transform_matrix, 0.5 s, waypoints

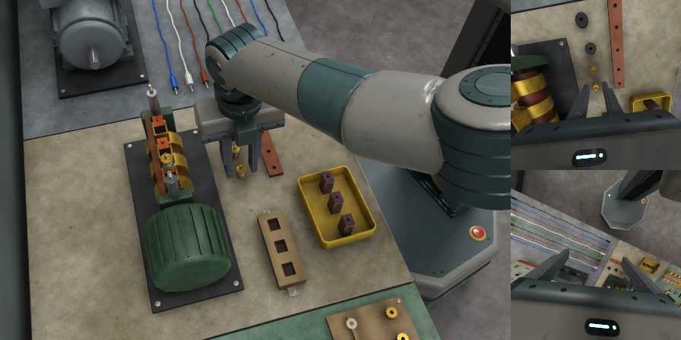R 323 -301 399, 0 0 -100, 0 100 0, 128. L 577 -25 33, 0 1 -100, -96 28 0, 32. Camera 809 380 763, -29 -45 -85, -85 52 2
right matrix: -1.000 0.001 -0.002 0.323 0.001 1.000 0.003 -0.301 0.002 0.003 -1.000 0.399; gripper: 0.128
left matrix: -0.275 -0.961 0.000 0.577 -0.961 0.275 0.007 -0.025 -0.007 0.002 -1.000 0.033; gripper: 0.032

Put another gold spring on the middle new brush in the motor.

right matrix: -1.000 0.001 -0.001 0.323 0.001 1.000 0.002 -0.301 0.001 0.002 -1.000 0.399
left matrix: -0.276 -0.961 0.003 0.576 -0.961 0.276 0.006 -0.025 -0.007 -0.001 -1.000 0.014
